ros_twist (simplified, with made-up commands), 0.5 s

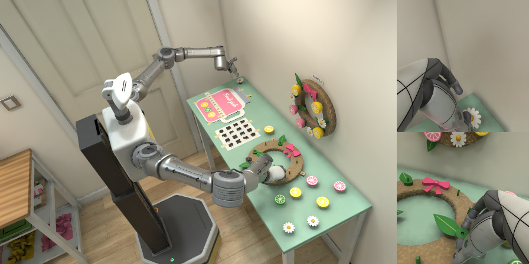R 589 -332 39, 12 33 -93, 98 -21 5, 8, tips 17 33 122, 18 68 124, 7 47 73, -11 45 64. L 815 481 90, 46 -11 -88, -24 -97 0, 21, tips 15 -24 122, 17 -77 123, 7 -47 80, -11 -43 71. Base. Camera 155 -1113 1301, 13 71 -70, 90 -37 -21

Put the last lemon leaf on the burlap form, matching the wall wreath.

right_twist: {linear: {x: 0.000, y: 0.000, z: -0.027}, angular: {x: 0.00, y: 0.00, z: 0.00}}
right_gripper: {position: 0.000}
right_thumb: {thumb_x: 0.000, thumb_y: 0.000, thumb_z: 0.000}
right_index: {index_x: 0.000, index_y: 0.000, index_z: 0.000}
right_middle: {middle_x: 0.000, middle_y: 0.000, middle_z: 0.002}
right_ring: {ring_x: 0.000, ring_y: -0.001, ring_z: 0.003}
left_twist: {linear: {x: 0.000, y: 0.000, z: 0.000}, angular: {x: 0.00, y: 0.00, z: 0.00}}
left_gripper: {position: 0.021}
left_thumb: {thumb_x: 0.000, thumb_y: 0.000, thumb_z: 0.000}
left_index: {index_x: 0.000, index_y: 0.000, index_z: 0.000}
left_middle: {middle_x: 0.000, middle_y: 0.000, middle_z: 0.000}
left_ring: {ring_x: 0.000, ring_y: 0.000, ring_z: 0.000}
cmd_vel: {linear: {x: 0.000, y: 0.000}, angular: {z: 0.000}}
